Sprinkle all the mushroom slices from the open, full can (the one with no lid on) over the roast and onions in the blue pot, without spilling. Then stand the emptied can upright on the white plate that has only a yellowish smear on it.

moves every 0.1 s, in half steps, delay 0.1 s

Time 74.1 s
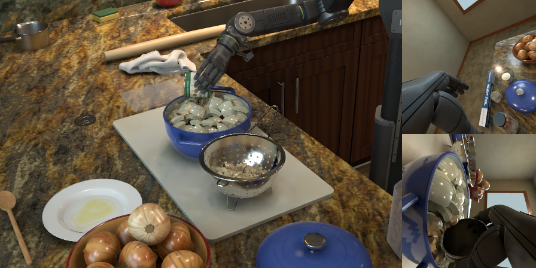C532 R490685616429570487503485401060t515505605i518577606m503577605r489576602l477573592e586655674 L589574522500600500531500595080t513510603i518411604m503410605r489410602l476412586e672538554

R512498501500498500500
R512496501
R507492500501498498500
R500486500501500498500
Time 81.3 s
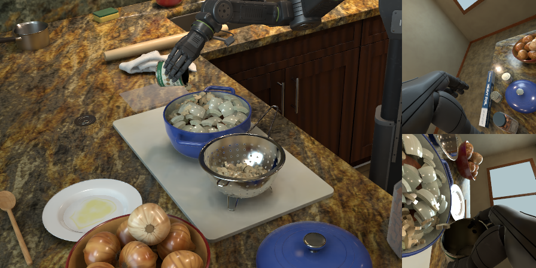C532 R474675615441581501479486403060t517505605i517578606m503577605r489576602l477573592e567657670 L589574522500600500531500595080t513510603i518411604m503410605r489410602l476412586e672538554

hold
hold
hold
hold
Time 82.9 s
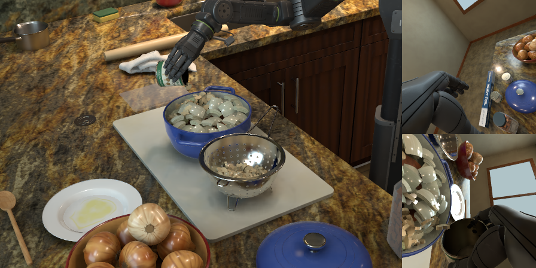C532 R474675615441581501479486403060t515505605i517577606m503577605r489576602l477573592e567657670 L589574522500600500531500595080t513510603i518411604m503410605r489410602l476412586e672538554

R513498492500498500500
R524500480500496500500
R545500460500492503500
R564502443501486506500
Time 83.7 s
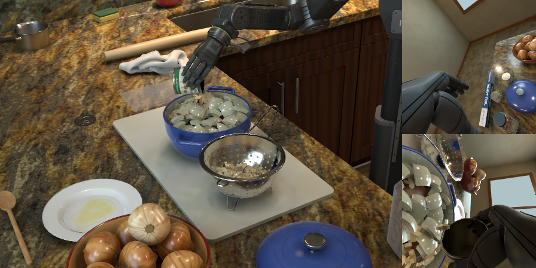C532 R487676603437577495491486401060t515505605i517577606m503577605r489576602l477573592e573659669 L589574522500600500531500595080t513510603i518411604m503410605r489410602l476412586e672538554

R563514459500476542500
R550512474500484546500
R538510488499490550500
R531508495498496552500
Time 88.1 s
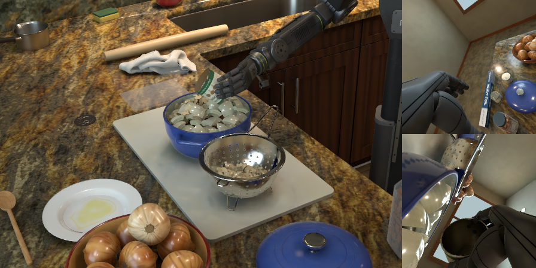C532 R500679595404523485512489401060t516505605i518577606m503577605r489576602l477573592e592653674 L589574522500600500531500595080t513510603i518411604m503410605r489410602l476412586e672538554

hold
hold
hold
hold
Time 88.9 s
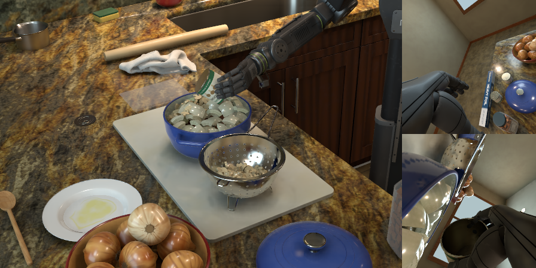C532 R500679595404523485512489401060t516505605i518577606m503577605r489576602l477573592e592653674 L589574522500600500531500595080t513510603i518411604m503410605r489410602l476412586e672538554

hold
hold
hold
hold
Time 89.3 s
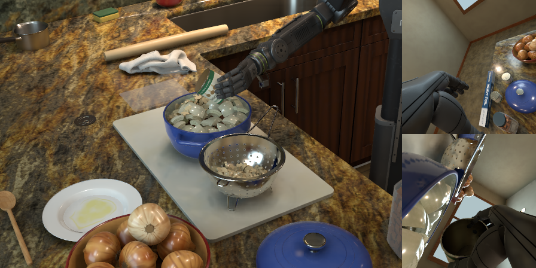C532 R500679595404523485512489401060t516505605i518577606m503577605r489576602l477573592e592653674 L589574522500600500531500595080t513510603i518411604m503410605r489410602l476412586e672538554

hold
hold
hold
hold
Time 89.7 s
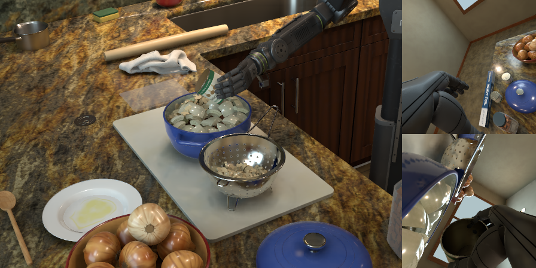C532 R500679595404523485512489401060t516505605i518577606m503577605r489576602l477573592e592653674 L589574522500600500531500595080t513510603i518411604m503410605r489410602l476412586e672538554

hold
hold
hold
hold
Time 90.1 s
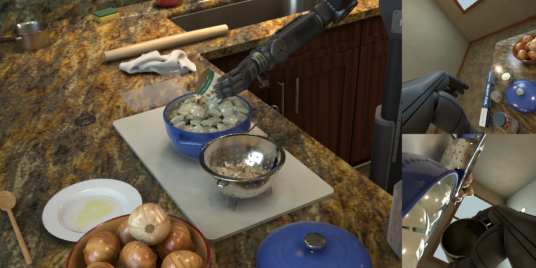C532 R500679595404523485512489401060t516505605i518577606m503577605r489576602l477573592e592653674 L589574522500600500531500595080t513510603i518411604m503410605r489410602l476412586e672538554

hold
hold
hold
hold
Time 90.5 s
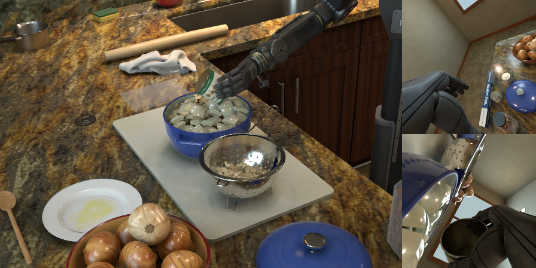C532 R500679595404523485512489401060t516505605i518577606m503577605r489576602l477573592e592653674 L589574522500600500531500595080t513510603i518411604m503410605r489410602l476412586e672538554

hold
Rt499533494i499485500m501488499
hold
hold
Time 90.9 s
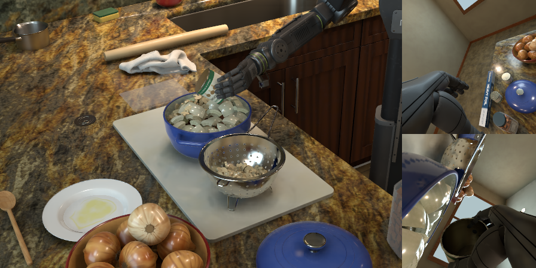C532 R500679595404523485512489401060t516505605i518577606m503577605r489576602l477573592e592653674 L589574522500600500531500595080t513510603i518411604m503410605r489410602l476412586e672538554

hold
hold
hold
hold
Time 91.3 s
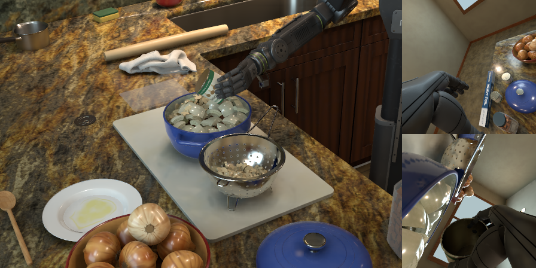C532 R500679595404523485512489401060t515505605i518577606m503577605r489576602l477573592e592653674 L589574522500600500531500595080t513510603i518411604m503410605r489410602l476412586e672538554

hold
hold
hold
hold
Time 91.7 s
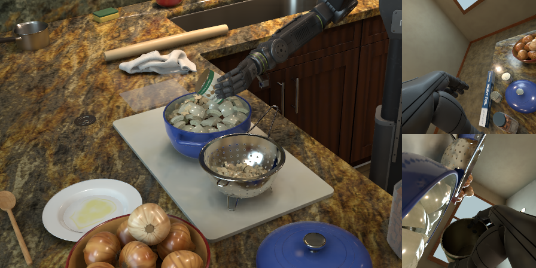C532 R500679595404523485512489401060t515505605i518577606m503577605r489576602l477573592e592653674 L589574522500600500531500595080t513510603i518411604m503410605r489410602l476412586e672538554

hold
hold
hold
hold
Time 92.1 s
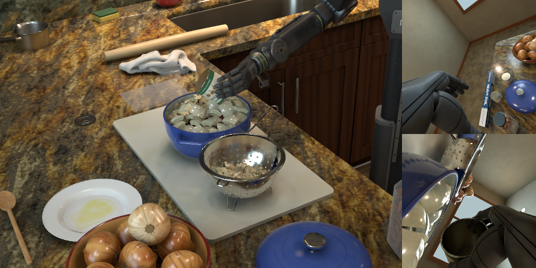C532 R500679595404523485512489401060t515505605i518577606m503577605r489576602l477573592e592653674 L589574522500600500531500595080t513510603i518411604m503410605r489410602l476412586e672538554

hold
hold
hold
hold
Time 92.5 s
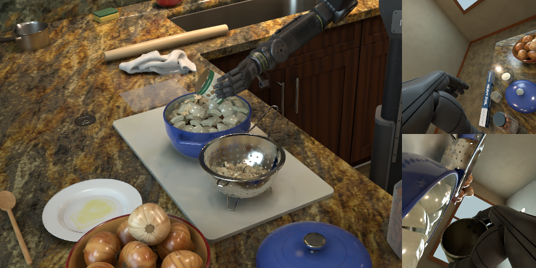C532 R500679595404523485512489401060t515505605i518577606m503577605r489576602l477573592e592653674 L589574522500600500531500595080t513510603i518411604m503410605r489410602l476412586e672538554

hold
hold
hold
hold
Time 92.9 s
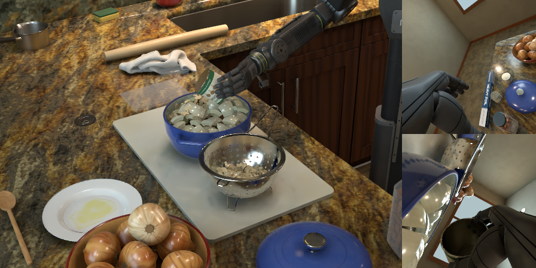C532 R500679595404523485512489401060t515505605i518577606m503577605r489576602l477573592e592653674 L589574522500600500531500595080t513510603i518411604m503410605r489410602l476412586e672538554

hold
hold
hold
hold
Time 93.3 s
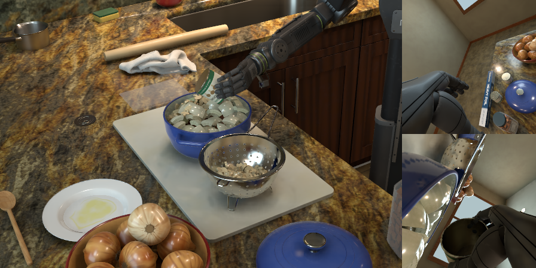C532 R500679595404523485512489401060t515505605i518577606m503577605r489576602l477573592e592653674 L589574522500600500531500595080t513510603i518411604m503410605r489410602l476412586e672538554

hold
hold
hold
hold
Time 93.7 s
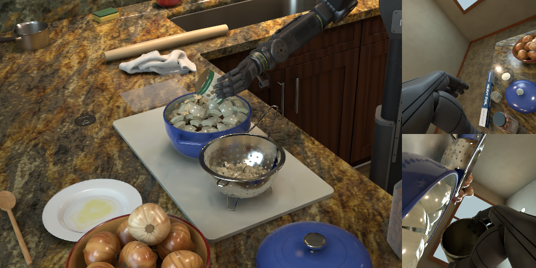C532 R500679595404523485512489401060t515505605i518577606m503577605r489576602l477573592e592653674 L589574522500600500531500595080t513510603i518411604m503410605r489410602l476412586e672538554

hold
hold
hold
hold
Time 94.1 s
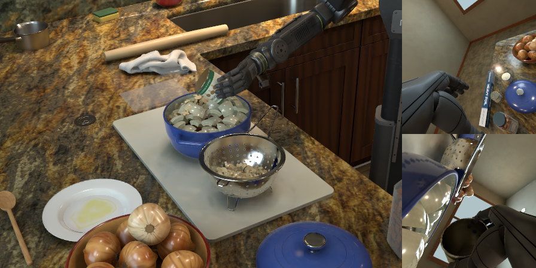C532 R500679595404523485512489401060t515505605i518577606m503577605r489576602l477573592e592653674 L589574522500600500531500595080t513510603i518411604m503410605r489410602l476412586e672538554

hold
hold
hold
hold
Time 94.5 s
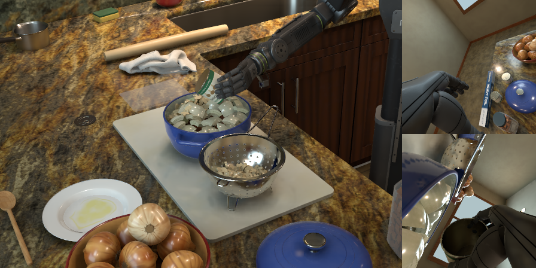C532 R500679595404523485512489401060t515505605i518577606m503577605r489576602l477573592e592653674 L589574522500600500531500595080t513510603i518411604m503410605r489410602l476412586e672538554

hold
hold
hold
hold
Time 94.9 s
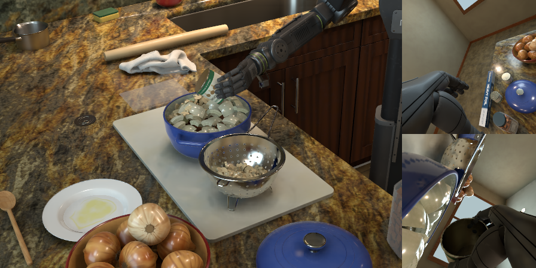C532 R500679595404523485512489401060t515505605i518577606m503577605r489576602l477573592e592653674 L589574522500600500531500595080t513510603i518411604m503410605r489410602l476412586e672538554

hold
hold
hold
hold
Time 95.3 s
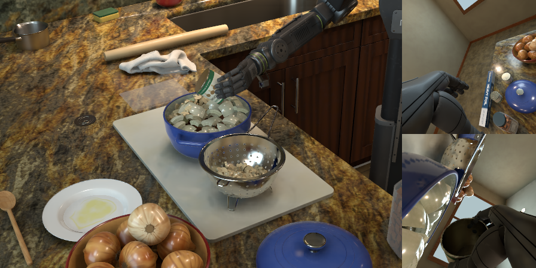C532 R500679595404523485512489401060t515505605i518577606m503577605r489576602l477573592e592653674 L589574522500600500531500595080t513510603i518411604m503410605r489410602l476412586e672538554

hold
hold
hold
hold
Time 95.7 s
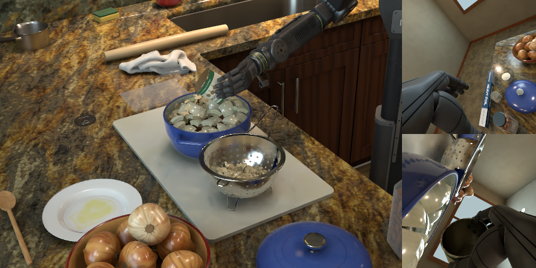C532 R500679595404523485512489401060t515505605i518577606m503577605r489576602l477573592e592653674 L589574522500600500531500595080t513510603i518411604m503410605r489410602l476412586e672538554

hold
hold
hold
hold
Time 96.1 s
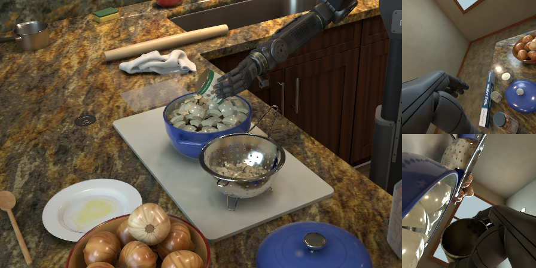C532 R500679595404523485512489401060t515505605i518577606m503577605r489576602l477573592e592653674 L589574522500600500531500595080t513510603i518411604m503410605r489410602l476412586e672538554

hold
hold
hold
hold
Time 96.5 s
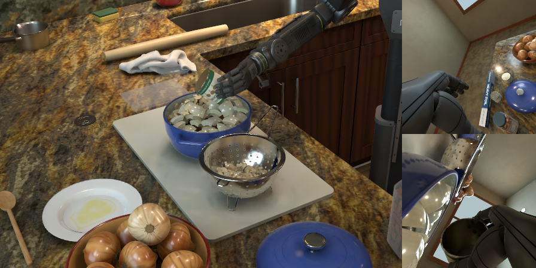C532 R500679595404523485512489401060t515505605i518577606m503577605r489576602l477573592e592653674 L589574522500600500531500595080t513510603i518411604m503410605r489410602l476412586e672538554

hold
hold
hold
hold
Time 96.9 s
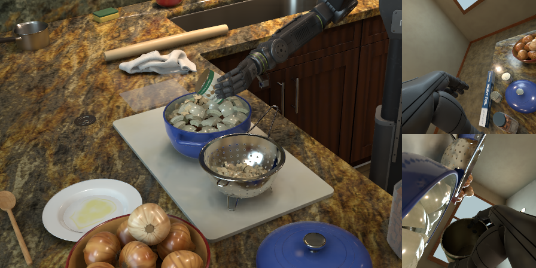C532 R500679595404523485512489401060t515505605i518577606m503577605r489576602l477573592e592653674 L589574522500600500531500595080t513510603i518411604m503410605r489410602l476412586e672538554

hold
hold
hold
hold
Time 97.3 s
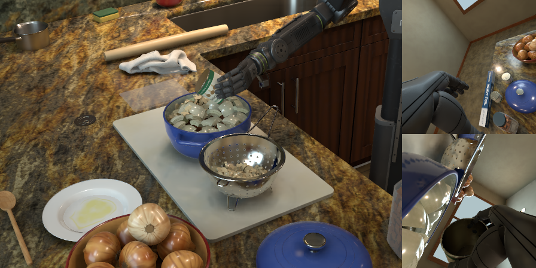C532 R500679595404523485512489401060t515505605i518577606m503577605r489576602l477573592e592653674 L589574522500600500531500595080t513510603i518411604m503410605r489410602l476412586e672538554

hold
hold
hold
hold
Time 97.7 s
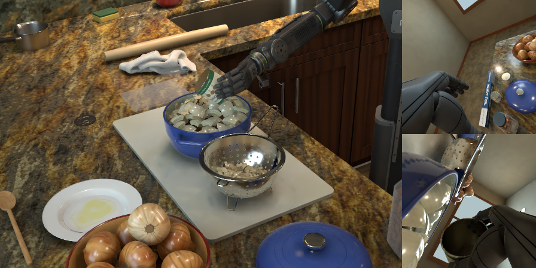C532 R500679595404523485512489401060t515505605i518577606m503577605r489576602l477573592e592653674 L589574522500600500531500595080t513510603i518411604m503410605r489410602l476412586e672538554

hold
hold
hold
hold
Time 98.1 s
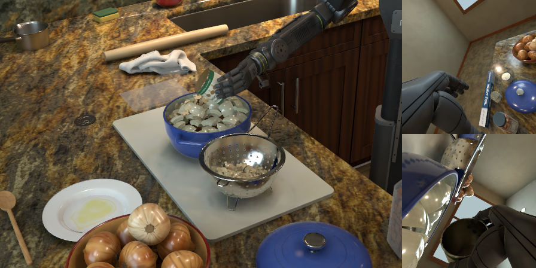C532 R500679595404523485512489401060t515505605i518577606m503577605r489576602l477573592e592653674 L589574522500600500531500595080t513510603i518411604m503410605r489410602l476412586e672538554

hold
hold
R504496501500500493500
R503492500500500483500
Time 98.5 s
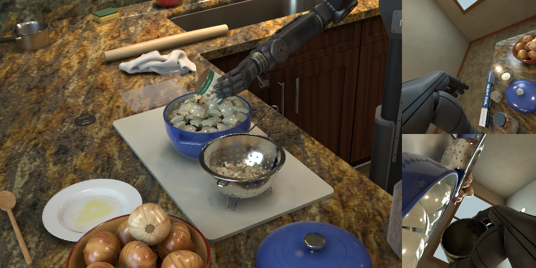C532 R500679595404523485513489401060t515505605i518577606m503577605r489576602l477573592e592653674 L589574522500600500531500595080t513510603i518411604m503410605r489410602l476412586e672538554

R501486498502500470500
R501480498501502460500
R503474500503504451500
R502468501502506448500
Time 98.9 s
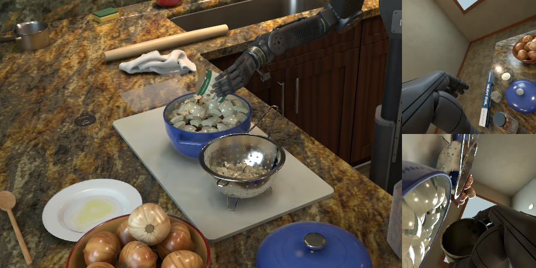C532 R500677595409538485511487401060t515505605i518577606m503577605r489576602l477573592e596659669 L589574522500600500531500595080t513510603i518411604m503410605r489410602l476412586e672538554

R500462503503508446500
R499456504502508448500
R499452502501510447500e420508500
R498450499499510448500
